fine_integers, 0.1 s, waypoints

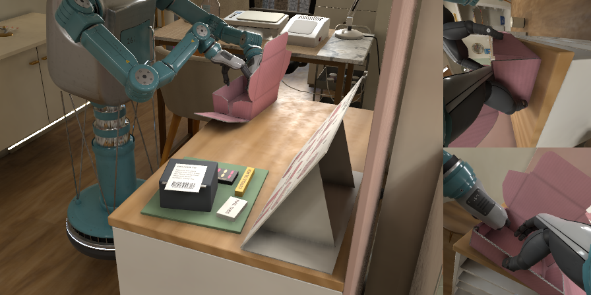R 526 32 884, 15 20 -97, 99 -8 14, 57, tips 15 9 124, 21 82 125, 4 82 125. L 610 104 844, 70 -12 -70, 12 99 -6, 7, tips 17 -33 124, 21 -55 125, 3 -55 125. Base. Camera 1072 -1476 1486, -33 82 -47, 93 38 1
52588,3205,88444,-22463,-21022,-3893,5734,1488,929,12434,2104,8160,12514,408,8168,12532,60994,10382,84376,1065,23534,-1276,660,1733,-3334,12431,2140,-5461,12546,348,-5528,12496,0,0,0

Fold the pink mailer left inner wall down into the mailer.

52903,3180,88429,-22604,-20961,-3860,4234,1506,1312,12438,2101,8181,12515,405,8181,12528,60950,10383,84051,1158,23417,-1299,0,1900,-3912,12215,2103,-5280,12487,368,-5321,12407,14,2,0
